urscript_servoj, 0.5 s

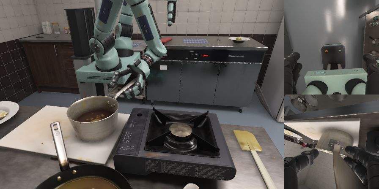R joints 20 25 2 137 -109 103 37, 261 -546 1009, -49 -75 -45, 87 -44 -21, 65, tips 0 -44 177, 15 44 178, -15 43 178. L joints -42 18 -2 95 -44 97 104, 442 15 1237, 0 0 -100, 0 -100 0, 152, tips 0 92 177, 15 -91 178, -15 -91 178. Torso joints 541. Camera 508 -1233 1356, -19 87 -46, 98 20 -3
servoj([0.3443, 0.4341, 0.0305, 2.3830, -1.8970, 1.7986, 0.6437]) # right
rq_move(146) # right
set_thumb([0.000, -0.044, 0.177]) # right
set_index([0.015, 0.044, 0.178]) # right
set_middle([-0.015, 0.043, 0.178]) # right
servoj([-0.7310, 0.3068, -0.0377, 1.6524, -0.7762, 1.7002, 1.8170]) # left
rq_move(0) # left
set_thumb([0.000, 0.092, 0.177]) # left
set_index([0.015, -0.091, 0.178]) # left
set_middle([-0.015, -0.091, 0.178]) # left
set_torso([0.541])

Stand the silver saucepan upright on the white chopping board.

servoj([0.3226, 0.4270, 0.0444, 2.3697, -1.8700, 1.8111, 0.6241]) # right
rq_move(145) # right
set_thumb([0.000, -0.045, 0.177]) # right
